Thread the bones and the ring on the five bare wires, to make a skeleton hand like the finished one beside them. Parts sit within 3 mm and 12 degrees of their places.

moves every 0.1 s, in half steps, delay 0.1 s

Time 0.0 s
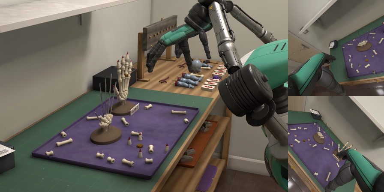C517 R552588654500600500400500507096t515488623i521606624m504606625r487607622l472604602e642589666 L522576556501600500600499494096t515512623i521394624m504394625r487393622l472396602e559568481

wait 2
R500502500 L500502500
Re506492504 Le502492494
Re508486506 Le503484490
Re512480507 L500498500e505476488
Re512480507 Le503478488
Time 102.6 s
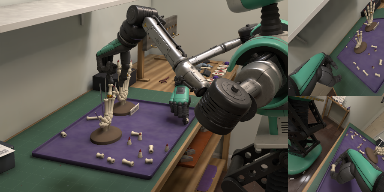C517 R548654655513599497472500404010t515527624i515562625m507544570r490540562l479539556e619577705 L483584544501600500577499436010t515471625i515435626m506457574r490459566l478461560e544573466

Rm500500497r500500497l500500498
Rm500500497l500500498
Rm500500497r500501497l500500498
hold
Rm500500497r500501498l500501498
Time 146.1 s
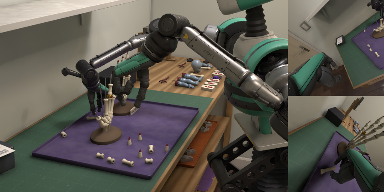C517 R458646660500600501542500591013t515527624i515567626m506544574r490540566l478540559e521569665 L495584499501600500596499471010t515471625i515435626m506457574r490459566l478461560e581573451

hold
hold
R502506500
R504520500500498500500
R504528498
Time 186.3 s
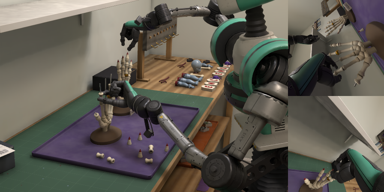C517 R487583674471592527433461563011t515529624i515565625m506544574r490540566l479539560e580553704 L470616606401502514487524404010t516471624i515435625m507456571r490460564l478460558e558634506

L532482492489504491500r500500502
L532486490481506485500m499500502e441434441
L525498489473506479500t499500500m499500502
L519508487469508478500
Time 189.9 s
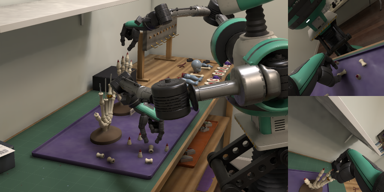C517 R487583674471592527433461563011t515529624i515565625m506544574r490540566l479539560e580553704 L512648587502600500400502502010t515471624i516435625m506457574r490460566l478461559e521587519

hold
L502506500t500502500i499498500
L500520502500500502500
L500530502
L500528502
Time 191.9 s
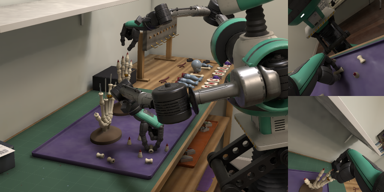C517 R487583674471592527433461563011t515529624i515565625m506544574r490540566l479539560e580553704 L512655588500600500400500502003t515466625i516441625m506457574r490460566l478461559e521590520

Lt500497499i500501500
L500502500t501494498i501505498m500500499r500500499
Lt501490496i501508496m500500497r500500497l501500497
hold
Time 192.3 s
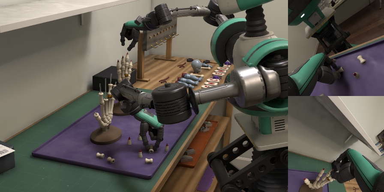C517 R487583674471592527433461563011t515529624i515565625m506544574r490540566l479539560e580553704 L512655588501600500400501502001t515465625i516442626m506457574r490460566l478461559e522590520

Lt501490497i501509497m500500497r500500497
Lm500500497r500500497l501500498
Lm500500497l500500498
Lm500500497r500500497l500500498
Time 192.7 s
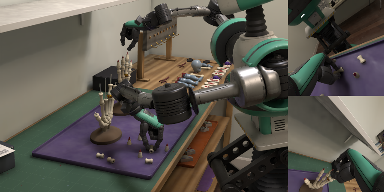C517 R487583674471592527433461563011t515529624i515565625m506544574r490540566l479539560e580553704 L512655588501600500400501502000t515464624i516442625m506456570r490460561l479461555e522590520

Lm500500497r500500497l500500498
L500498500
L500488500m500500497r500499498l500499498
L500476500500498502500
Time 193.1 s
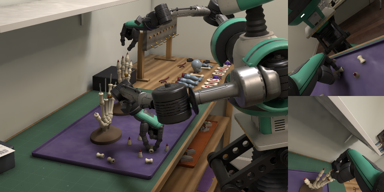C517 R487583674471592527433461563011t515529624i515565625m506544574r490540566l479539560e580553704 L512655588501600500400501502000t515464624i516442625m506456567r491460559l479460553e522590520

L494458502508494506500t501493498i501506498m500500497
L488448507517488511500m500499499r499498499l500499500
L483448511521482517500t501496499i501503499l500499500
L483456513521478519500t500502502i500497502m500501511r500501509l500502508
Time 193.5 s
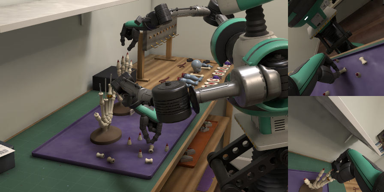C517 R487583674471592527433461563011t515529624i515565625m506544574r490540566l479539560e580553704 L511647589496600505400496498000t515459623i517447624m506456564r490459557l479459552e521588516

L488474509515484513500t500499501i500500502r500502509
Lt500498501
Li500505500
Lt500496499i500504499m500499500l501500500
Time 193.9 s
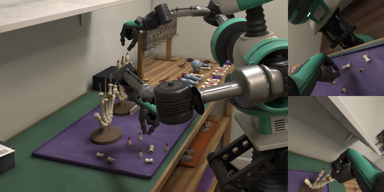C517 R487583674471592527433461563011t515529624i515565625m506544574r490540566l479539560e580553704 L508641591486598514402488486000t515459625i517445626m506457574r490460566l478461560e522586509

L506502496498504498500t500499499i500502499
L513506489494510494500t500506500i499494500
L519514487485518489500t500513500i499488500
L519524487479524485500t500514500i499488500
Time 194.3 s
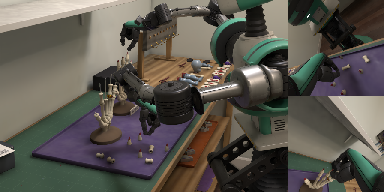C517 R487583674471592527433461563011t515529624i515565625m506544574r490540566l479539560e580553704 L510642589489599512401490491000t515461625i516444626m506456574r490460566l479461560e522587511

L516528491481524485500
L508526496485518487500
L502516500490512493500
L500506500
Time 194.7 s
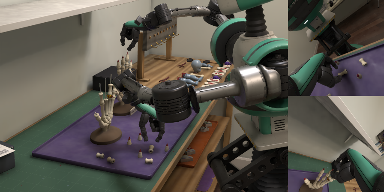C517 R487583674471592527433461563011t515529624i515565625m506544574r490540566l479539560e580553704 L513647588499600502400499506013t515473624i515434626m506456574r490460566l479461560e521588518

hold
hold
L500500500
L498510500
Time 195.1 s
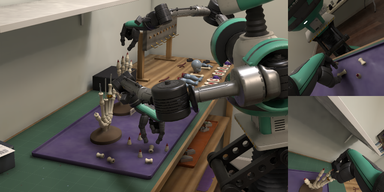C517 R487583674471592527433461563011t515529624i515565625m506544574r490540566l479539560e580553704 L513648588500600500400500508014t515473624i515434626m506456574r490460566l479461560e521588520

L498524502
L500530500502500498500
L500528500
L500520500
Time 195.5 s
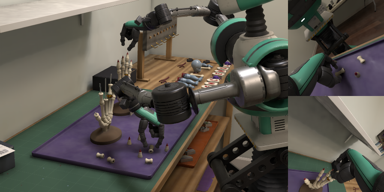C517 R487583674471592527433461563011t515529624i515565625m506544574r490540566l479539560e580553704 L512653588501600500400501508014t515473624i515434626m506456574r490460566l479461560e521590521

L500512502
L500508500
hold
hold
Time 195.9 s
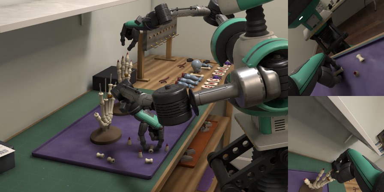C517 R487583674471592527433461563011t515529624i515565625m506544574r490540566l479539560e580553704 L512655588501600501400501508014t515474624i515434626m506456574r490460566l479461560e522592521

Lt500498500i499501500
Lt500494500i500505500
hold
L500504500t500494500i501507500
L498502500t500495500i501508500
Lt500495500i501508499
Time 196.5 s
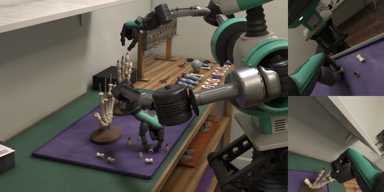C517 R487583674471592527433461563011t515529624i515565625m506544574r490540566l479539560e580553704 L513655588502600501400502508007t515468625i515436626m506456574r490460566l479461560e522592521

Lt500495500i501509499
Lt500499499i501505499
Lt500495498i501508498m500501499r500500499
L500502498t501491497i502511496m500500497r500500497l500500498
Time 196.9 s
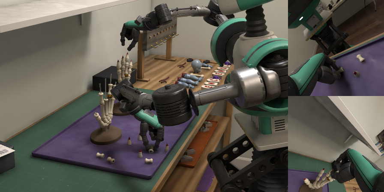C517 R487583674471592527433461563011t515529624i515565625m506544574r490540566l479539560e580553704 L512655588502600501400501508002t515466625i516442626m506456574r490460566l479461560e522592521

Lt501490497l501500497
Lt501489497m500500497r500500497
Lt501490497m500500497r500500497l501499497
Lm500500497r500500497
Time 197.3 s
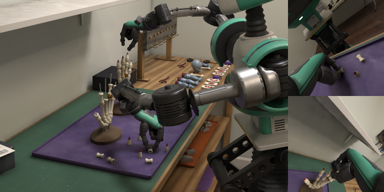C517 R487583674471592527433461563011t515529624i515565625m506544574r490540566l479539560e580553704 L512655588501600501400501508000t515465624i516444626m506456571r490460563l479461557e522592521

L500500500
Lm500500497r500499497l500500498
L500494500
L500484500
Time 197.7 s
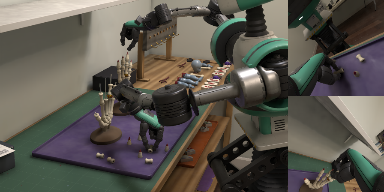C517 R487583674471592527433461563011t515529624i515565625m506544574r490540566l479539560e580553704 L512655588501600501400501508000t515465624i516445626m506456567r490460559l479460554e522592521

L498468502502496504500t502490497m500500497r500499498l500499498
L494456504508492506500
L486452507516488509500
L480456509523484513500i501508498m500499498r499499499l500499499
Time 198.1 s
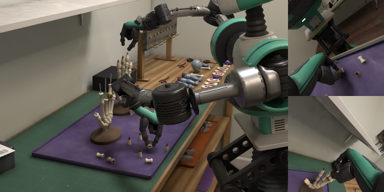C517 R487583674471592527433461563011t515529624i515565625m506544574r490540566l479539560e580553704 L511648589498600504400498504000t515465624i516445626m507456564r490459557l479460552e521589517

L475460511527480517500
L471462514527476517500e506488452
L467464516527474517500
L463464520527474519500
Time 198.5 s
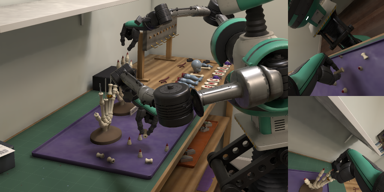C517 R487583674471592527433461563011t515529624i515565625m506544574r490540566l479539560e580553704 L505640592485597521402487488001t515465624i516444626m507455563r490458556l478459551e522587508

L461464520527474519500
L461460522527474519500
L463452526525474521500
L465444530523474523500
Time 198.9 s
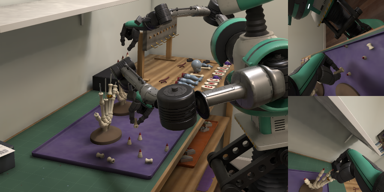C517 R487583674471592527433461563011t515529624i515565625m506544574r490540566l479539560e580553704 L497633596470590532407480469001t515465624i516444626m507455563r490458556l478459551e524587503

L470440532523474523500e503482482
L476440531523474523500e501480482
L482444531521472521500
L488450531521470521500
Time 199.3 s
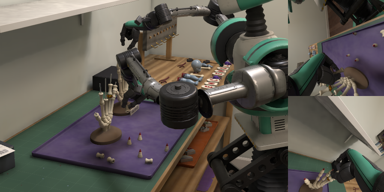C517 R487583674471592527433461563011t515529624i515565625m506544574r490540566l479539560e580553704 L490621602449578538419472449001t515465624i516444626m507455563r490458556l478459551e524584499

L489454529521470521500
L491458526521472521500
L491460524523472521500
L491462522525474521500
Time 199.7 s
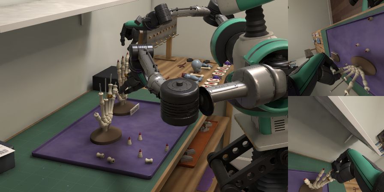C517 R487583674471592527433461563011t515529624i515565625m506544574r490540566l479539560e580553704 L486609609429562535438470427001t515465624i516444626m507455563r490458556l478459551e524581497

L491466518527478523500
L489470513527482525500
L486474505529488525500
L486480497531494524500
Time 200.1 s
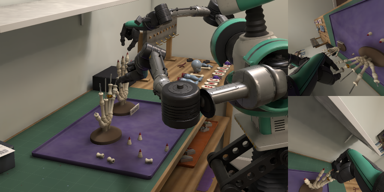C517 R487583674471592527433461563011t515529624i515565625m506544574r490540566l479539560e580553704 L484602612416543533454476414001t515465624i516444626m507455563r490458556l478459551e526586495

L484484493533498524500
L482486491533500524500
L478482495533500524500
L476480501533496522500
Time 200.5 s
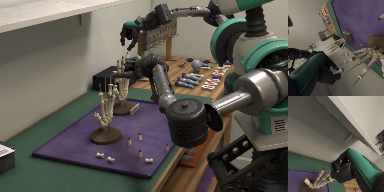C517 R487583674471592527433461563011t515529624i515565625m506544574r490540566l479539560e580553704 L480598611410520539459490410001t515465624i516444626m507455563r490458556l478459551e532598491

L474480507529492519500
L475484513523490515500
L475492513515490511500
L481504511508492508500
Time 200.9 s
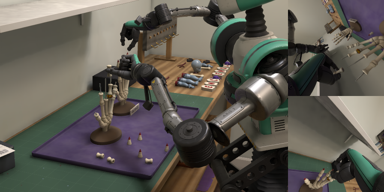C517 R487583674471592527433461563011t515529624i515565625m506544574r490540566l479539560e580553704 L475593613407502536464502407001t515465624i516444626m507455563r490458556l478459551e536611497

L488508505
hold
hold
L500500500
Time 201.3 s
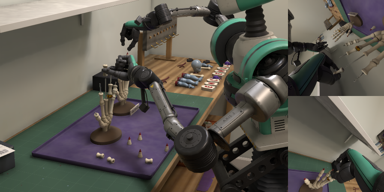C517 R487583674471592527433461563011t515529624i515565625m506544574r490540566l479539560e580553704 L472594614406499534466503406001t515465624i516444626m507455563r490458556l478459551e537614499

hold
L500502502504500500500
L502504502508500502500
L502508502508500502500
L500508502
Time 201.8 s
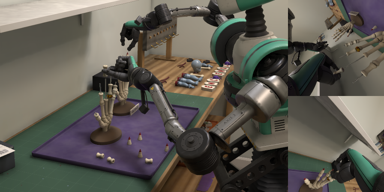C517 R487583674471592527433461563011t515529624i515565625m506544574r490540566l479539560e580553704 L472595614406497534466507406001t515465624i516444626m507455563r490458556l478459551e539617500

L500508500502500502500
L500508500
L500508500
L500508500
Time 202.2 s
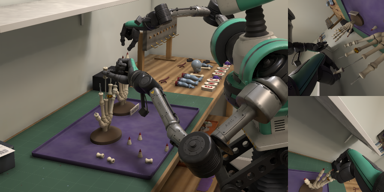C517 R487583674471592527433461563011t515529624i515565625m506544574r490540566l479539560e580553704 L472597614406496534466507406001t515465624i516444626m507455563r490458556l478459551e540618501

L500510500
L500510500t502489497i501508497r500499499
hold
hold
